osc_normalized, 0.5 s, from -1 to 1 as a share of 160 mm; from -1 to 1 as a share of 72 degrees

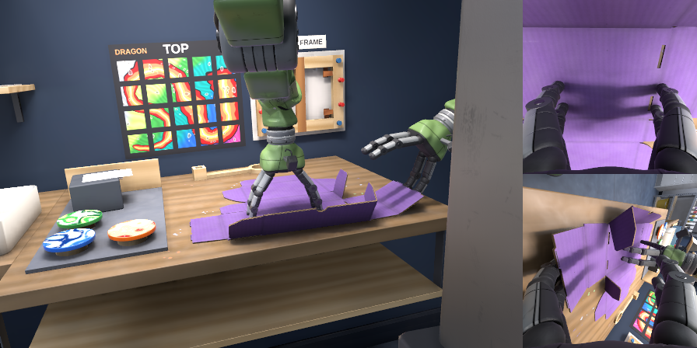R 554 -187 74, 5 78 -63, -9 63 77, 126, tips 18 -74 146, 18 74 146, -18 74 146, -18 -75 146. L 582 46 14, 0 0 -100, 1 100 0, 126, tips 18 75 147, 18 -74 147, -18 -74 147, -18 74 147. Base. Camera -223 229 320, 95 -16 -26, -18 -98 -6

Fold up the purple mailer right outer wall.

[-0.006, 0.310, 0.068, -0.012, 0.000, 0.001, -1.00, 0.000, 0.000, 0.000, 0.000, 0.000, 0.000, 0.000, 0.000, 0.000, 0.000, 0.006, 0.004, -0.002, 0.003, 0.001, 0.000, 0.000, 0.000, -0.86, 0.000, 0.000, 0.000, 0.000, 0.000, 0.000, 0.000, 0.000, 0.000, 0.000, 0.000, 0.000, 0.000, 0.000, 0.000]
